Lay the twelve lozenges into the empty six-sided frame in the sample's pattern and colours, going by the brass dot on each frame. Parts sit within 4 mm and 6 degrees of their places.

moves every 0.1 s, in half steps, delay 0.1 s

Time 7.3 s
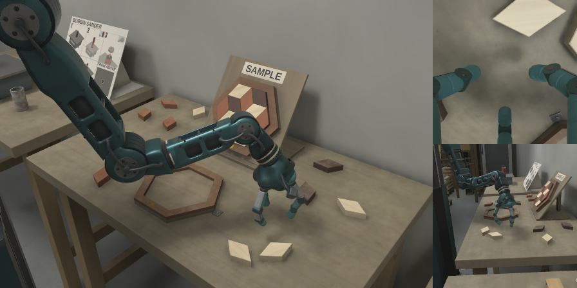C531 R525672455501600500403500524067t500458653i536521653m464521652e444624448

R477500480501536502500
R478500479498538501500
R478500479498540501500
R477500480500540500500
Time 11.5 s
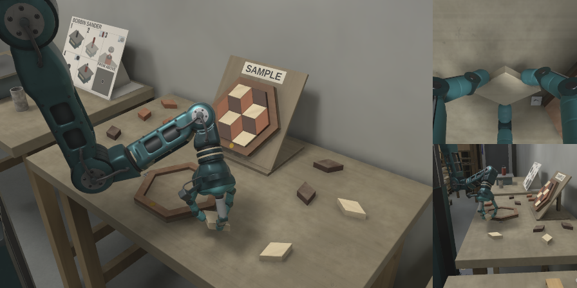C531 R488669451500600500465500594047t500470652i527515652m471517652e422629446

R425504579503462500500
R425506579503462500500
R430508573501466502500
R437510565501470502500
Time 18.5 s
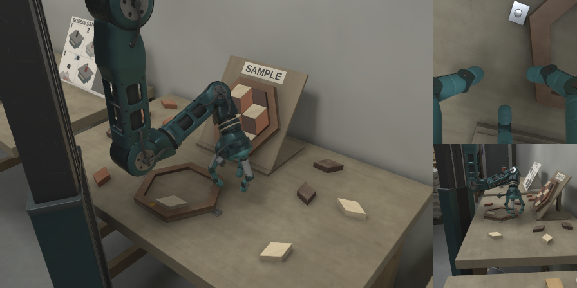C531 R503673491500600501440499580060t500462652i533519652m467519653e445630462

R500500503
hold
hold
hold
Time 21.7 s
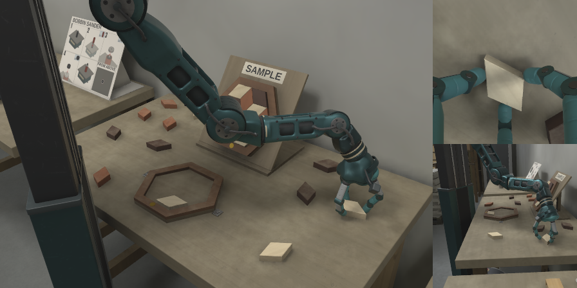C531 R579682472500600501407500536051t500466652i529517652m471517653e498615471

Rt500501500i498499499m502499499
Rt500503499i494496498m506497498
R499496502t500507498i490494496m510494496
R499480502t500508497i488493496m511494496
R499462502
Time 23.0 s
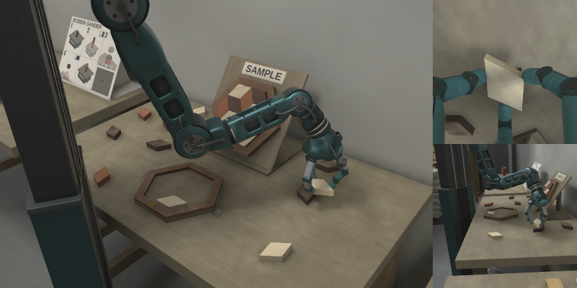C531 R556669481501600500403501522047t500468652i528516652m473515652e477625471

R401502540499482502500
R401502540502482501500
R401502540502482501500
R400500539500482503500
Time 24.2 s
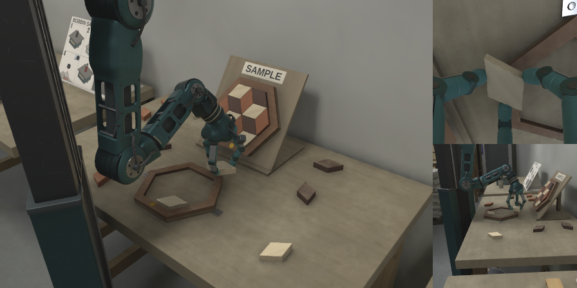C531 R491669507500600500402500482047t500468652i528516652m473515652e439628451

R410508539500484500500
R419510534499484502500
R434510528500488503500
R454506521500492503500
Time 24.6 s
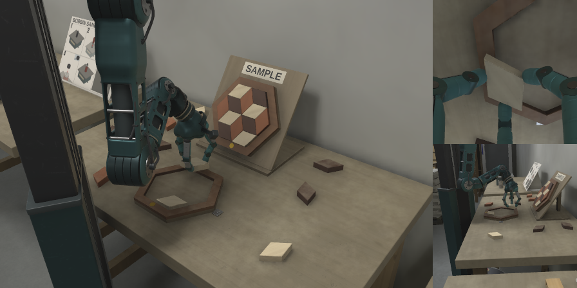C531 R472671515501600499404501471047t500468652i528516652m473515652e445628446

R475504511
Ri489492496m510495497
R500500500i489492496m510495497
R500498500502500501500i490492496m510495497
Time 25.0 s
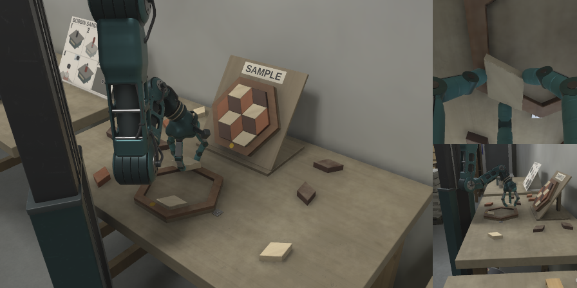C531 R468672517500600499405500469047t500468652i528516652m474515652e448628447

Ri490492496m510496497
R500500500i490492496m510496497
R499504502i490492496m510496497
R499510502500502500500i490492496m510496497
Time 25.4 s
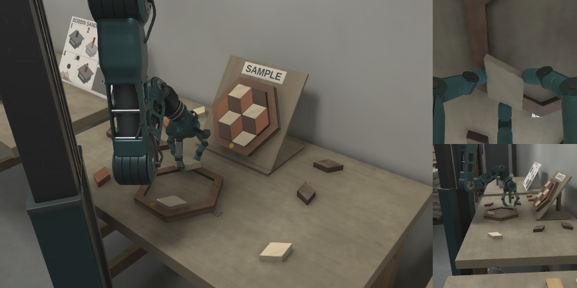C531 R468672517500600500405500469047t500468652i528516652m474515652e448628447

R499518502i490492496m510496497
R500526500i490492496m510496497
R500526500i490492496m510496497
R500520500i490492496m510496497
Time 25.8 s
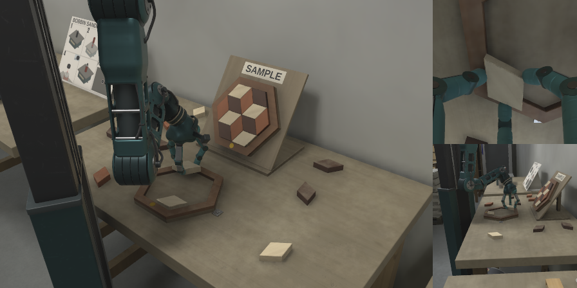C531 R468676517500600500405500469047t500468652i528516652m474515652e448628447

Ri490492496m510496497
Ri490492496m510496497
Ri490492496m510496497
Ri490492496m510496497
R500500500t500506499i492494498m507497498
Rt500502499i497498499m502499499
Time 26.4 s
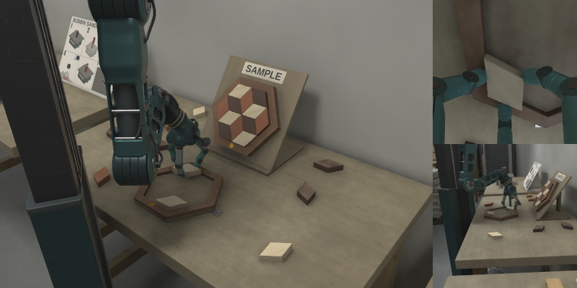C531 R468678517500600500405500469047t500468652i528516652m473515652e448628446

Rt500499500i501500500m499500500
Rt500499500m499501500
Rt500498500i501501500m499501500
Rt500497500i502501500m498501500
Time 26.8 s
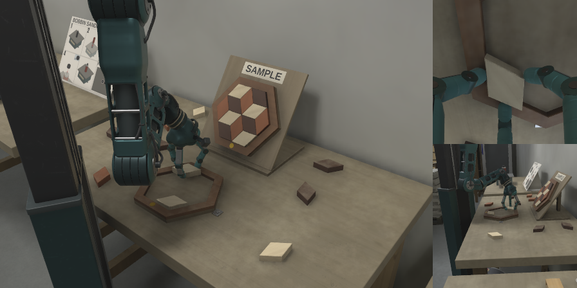C531 R468678517500600500405500469051t500466652i530517652m472516652e448628446

Rt500497500i502501500m497502500
Rt500499500m496502500
R500498500t500499500
R500492500
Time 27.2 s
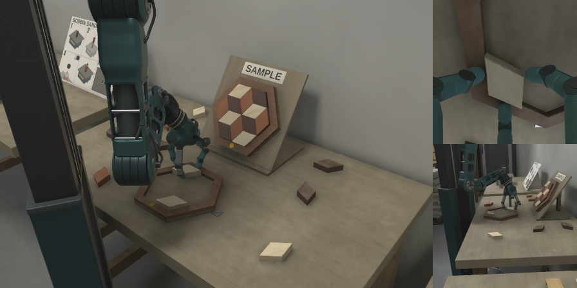C531 R468678517500600500405500469057t500463652i532518652m469518652e448628446

R500484500i501500500
R500478500
R500480500
R500488500
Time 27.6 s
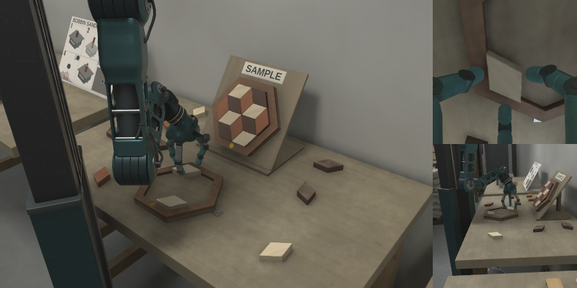C531 R468674517500600500405500469058t500463652i532519653m468519652e448628447

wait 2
Rt500499500
R500500503t500497500i503502500m497502500
R496496520500496500500t500496500i504502500m496502500
R491492542500492500500
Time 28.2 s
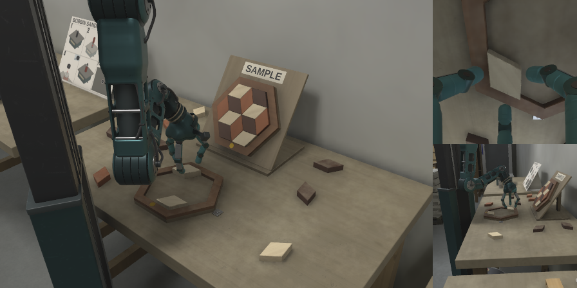C531 R468673517500600500405500469060t500461652i533519653m467519652e448628447

R484492565500486500500
R480496583500482500500
R476498597500480500500
R474500603500478500500
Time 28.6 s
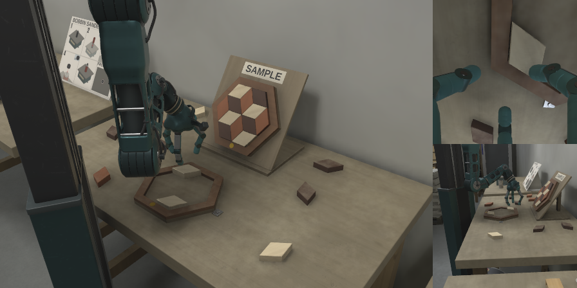C531 R465672530500600500408500461067t500459652i536521653m464521652e449630459

R475500604500478500500
R475498604500478500500
R475498604502478501500
R475500604502478501500
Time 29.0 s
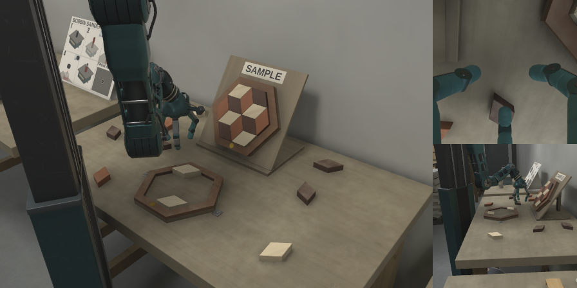C531 R459672553500600499416500446067t500459652i536521653m464521652e448629479

R475500604502478501500
R475500604503476500500
R475504604503476500500
R474508603500478500500
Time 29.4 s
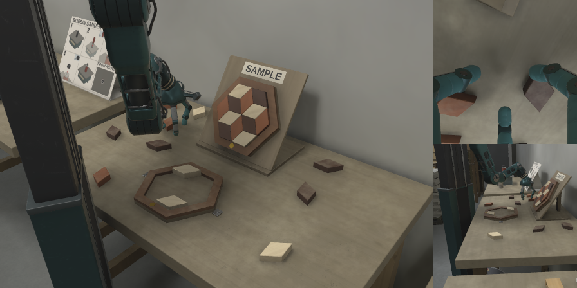C531 R454672575500600499426500432067t500459652i536521652m464521652e446623499

R476512597502480501500
R480512585503482500500
R484512565503486500500
R488508545503490500500
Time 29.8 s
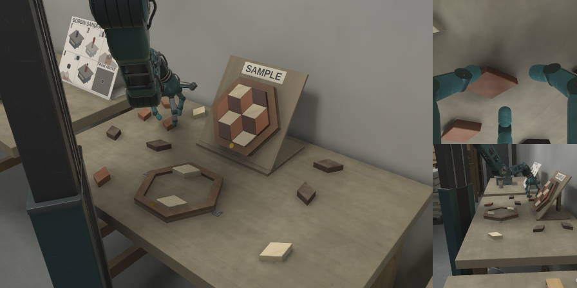C531 R449674596500600499438499422067t500459652i536521653m464521652e444612517

R495506522
R499502507
hold
hold
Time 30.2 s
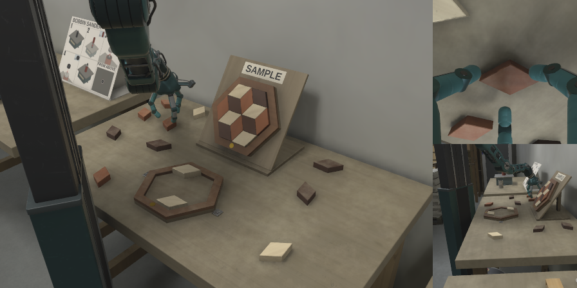C531 R447676603500600500441500419067t500459652i536521652m464521652e443607523

R498512493t500502500i498499500m502499500
R497526487500498500500t500504500i496497500m504498500
R497528487t500504500
R498522493t500504500i496497500m504498500
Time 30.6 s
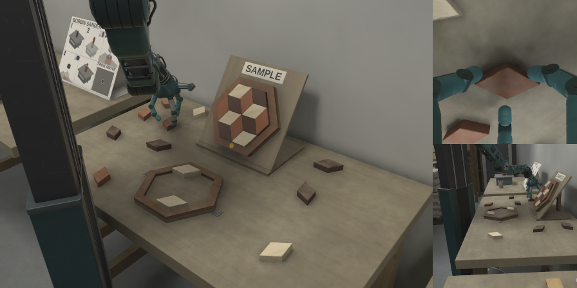C531 R447679601500600500442500419061t500461652i534519653m466519652e443608522

Rt500504500i496497500m504498500
R500504500t500504500i496497500m504498500
Rt500504500i496497500m504498500
Rt500504500i496497500m504498500
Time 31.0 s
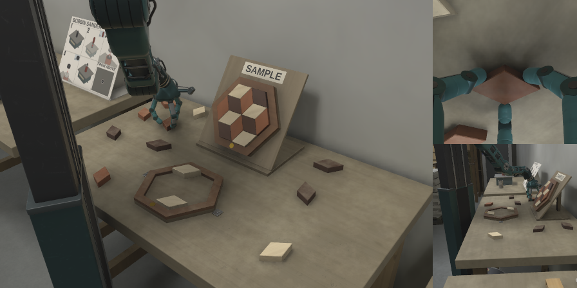C531 R447681601500600500442500419051t500466652i529517653m470517652e443608522

Rt500501500i498499499m502499499
Rt500503499i494497498m506497498
R500498500t500507498i490494496m510494496
R500480500t500508497i489494496m512493496
R500460497
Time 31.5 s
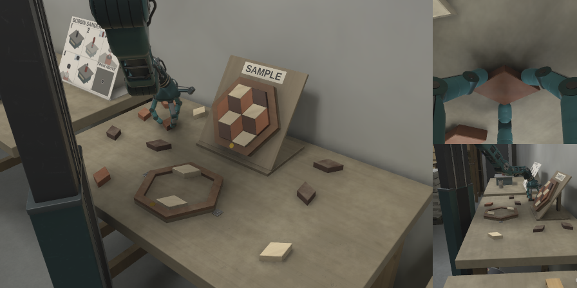C531 R447681601500600500442500419048t500468652i527516652m471516652e443608522

R500454484499504502500
R500456469499506502500
R502466447500510500500t500507498
R502474429500514500500
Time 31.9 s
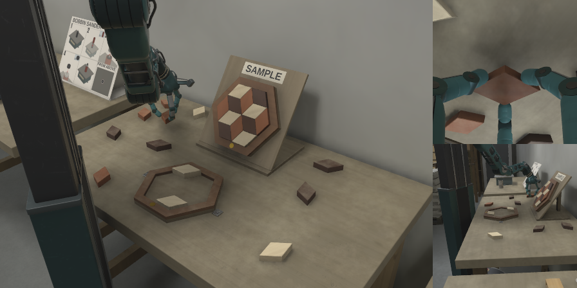C531 R447671596500600500439500421047t500468652i527516652m472516652e443612518

R502486413498518499500
R503496403498520499500
R504500399499520502500
R504502399499520502500
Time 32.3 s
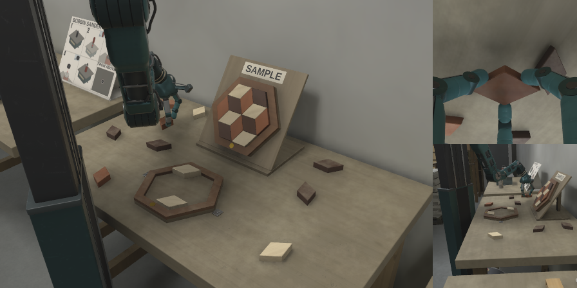C531 R447669577500600500429500429047t500468652i527516652m472516652e444622502

R505502400498520499500
R504502399498520499500
R504500399497520500500
R504500399497520500500
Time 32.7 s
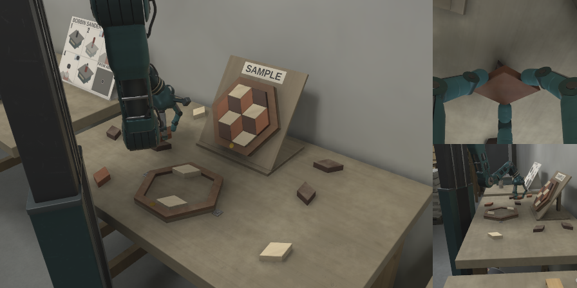C531 R448669555500600501420500441047t500468652i527516652m472516652e445628484

R504500399500522500500
R504502399500520500500
R505504400497520500500
R504506402497520500500
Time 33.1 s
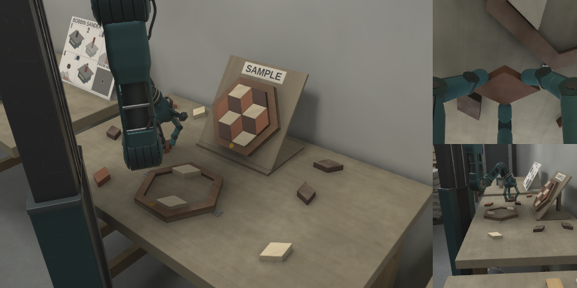C531 R449669533500600501412500453047t500468652i527516652m472516652e449630466

R503508409497518500500
R503508419500516500500
R503508437500514500500
R502506454497510500500
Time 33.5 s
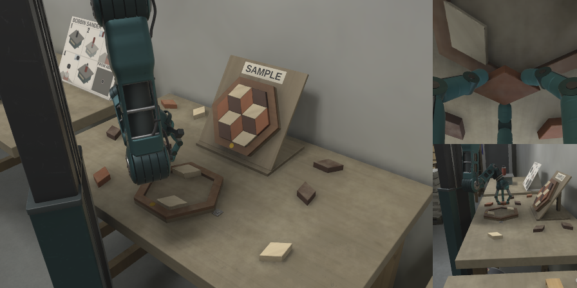C531 R450670515500600501406500466047t500468652i527516652m472516652e454628449

R501504477
hold
R499500502
hold
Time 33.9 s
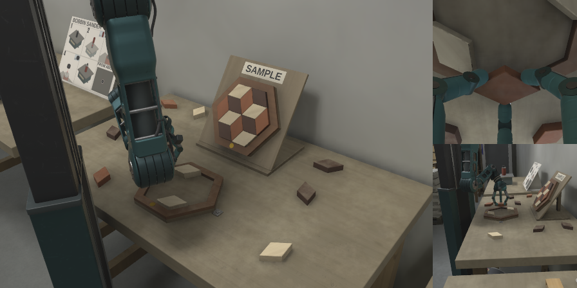C531 R450671510500600500405500469047t500468652i527516652m472516652e457627445

R500500500i489495497
R500504500i489495497
R500508500500498500500i490496497
R499518502i490496496
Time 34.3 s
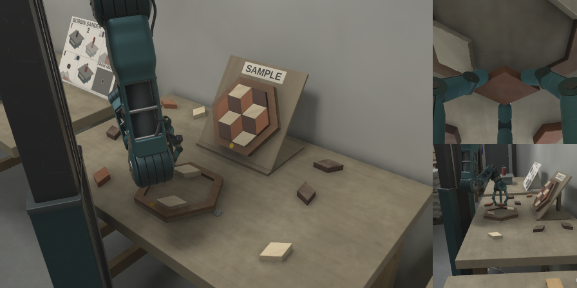C531 R450672510500600499405500468047t500468652i527516652m472516652e457627445

R499526502i490496496
R500526500i490496496
R498520499i490496497
R498512499i490496497
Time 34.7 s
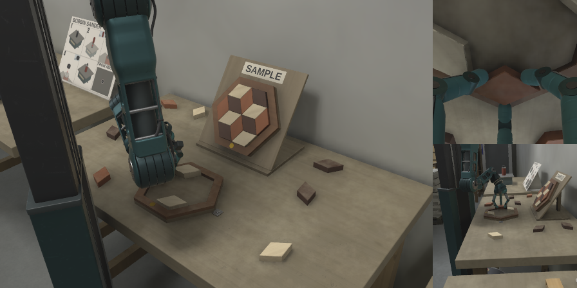C531 R450677510500600499405500468047t500468652i527516652m472516652e457627444

R500504500i490496497
Ri490496497
Ri490496497m511493496
Rt500505499i492497498m508495497
Rt500502499i497499499m503498499
Rt500499500i501500500m499500500
Rt500499500
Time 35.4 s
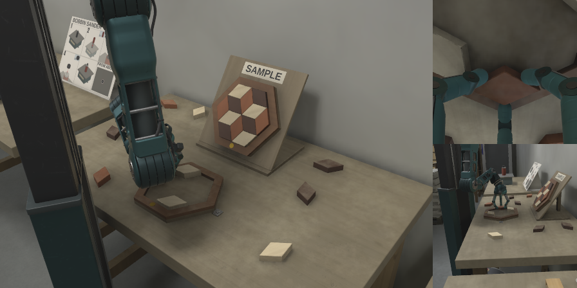C531 R449678510500600499405500468048t500468652i527516652m471517652e457627444

Rt500498500i501501500m499501500
Rt500498500i502501500m498501500
Rt500497500i503501500m498501500
Rt500499500
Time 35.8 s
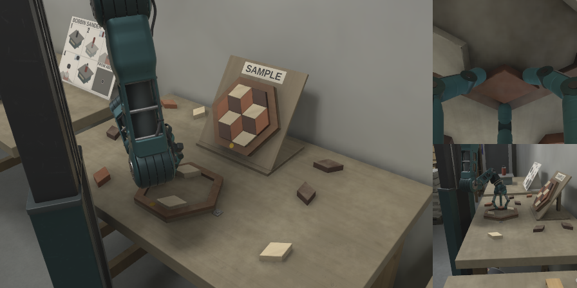C531 R449678510500600499405500468053t500465652i529517652m469518652e457627444

R500498500t500499500i502501500
R500492500t500499500i502501500
R500484500t500498500m499500500
R500480500
R500480500
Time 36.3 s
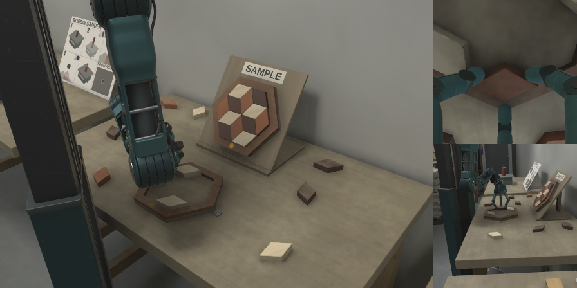C531 R449676510500600499405500468058t500463652i532519652m468519652e457627444

R500488500
hold
hold
R519496495500502500500t500497500i503502500m497502500
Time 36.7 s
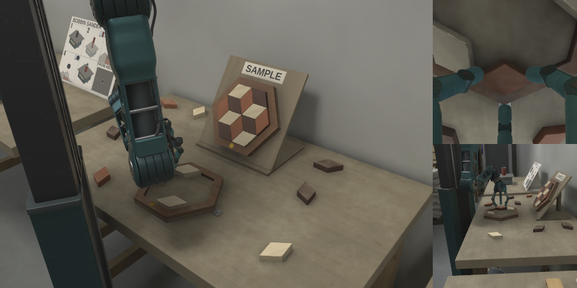C531 R449673510500600500405500468059t500462652i532519652m468519652e457627445

R542492491500506500500t500496500i504502500m496502500
R565492484500510500500
R581494482501514498500
R595498480501518498500
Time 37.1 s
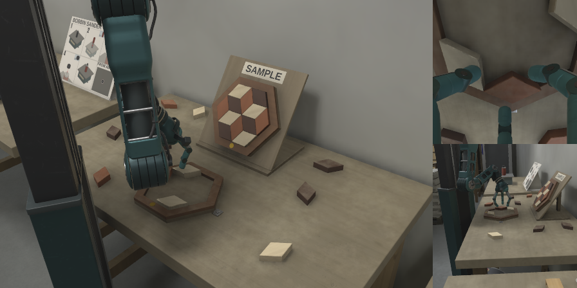C531 R457672509499600499404499472066t500459652i536521652m464521652e454626440

R602500481501518498500
R605500484501518498500
R605500487498516499500
R607500488498512499500
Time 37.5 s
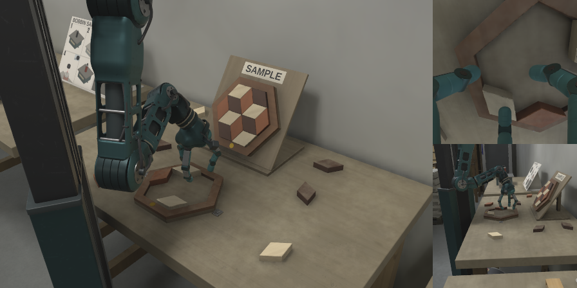C531 R478672504499600500401499484067t500458652i536521652m464521652e440626440

R607500491
R609500495500500497500
R609500498500496497500
R609500500500494497500
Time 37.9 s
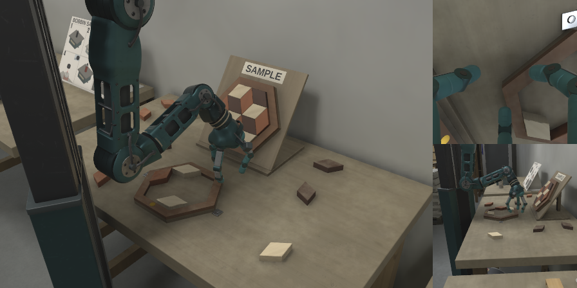C531 R501672502499600500401499489067t500458652i536521652m464521652e439629455

R608498505501492498500
R606498511501492498500
R605500515500494497500
R603500521500494497500
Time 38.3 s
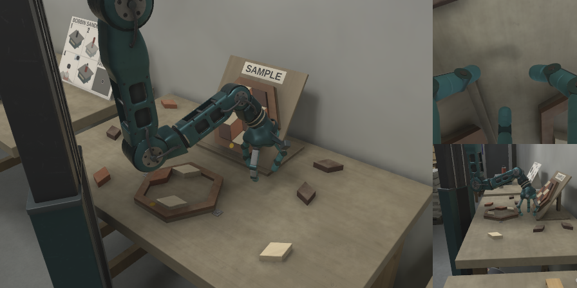C531 R524672503499600500401499484067t500458652i536521652m464521652e452630467

R602498525501494498500
R601498530
R598500535500496500500
R597504543
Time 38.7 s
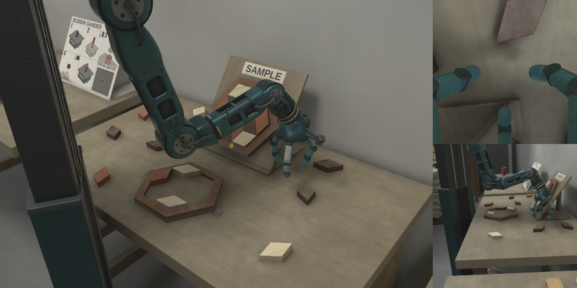C531 R546672508499600500402499481067t500458652i536521652m464521652e471626476

R594510547500496497500
R584512547500494497500
R572514545501494498500
R554512538501496498500
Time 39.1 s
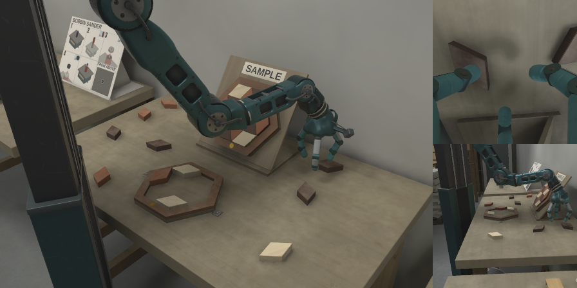C531 R567674517499600499403499477067t500458652i536521652m464521652e490617485

R537508528
R518504515
hold
hold
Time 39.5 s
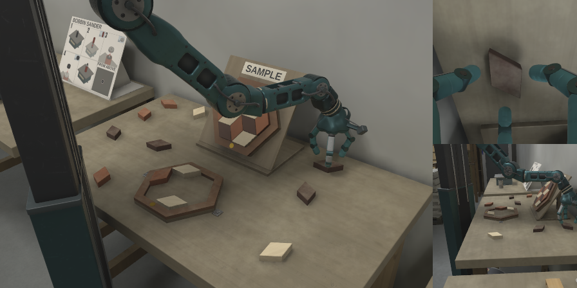C531 R576676523499600500403499475067t500458652i536521652m464521652e500608490

hold
R498518499t500502500i498499500m502499500
R497534495t500504500i496498500m504498500
R497532495
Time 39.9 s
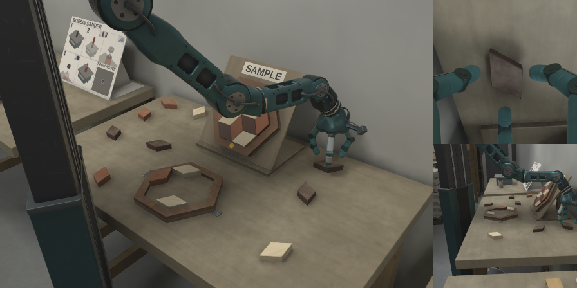C531 R575677523500600500403500475066t500459652i536521652m464521652e500609490

R500522497t500504500i496498500m504498500
Rt500504500i496498500m504498500
R500502500t500504500i496498500m504498500
Rt500504500i496498500m504498500
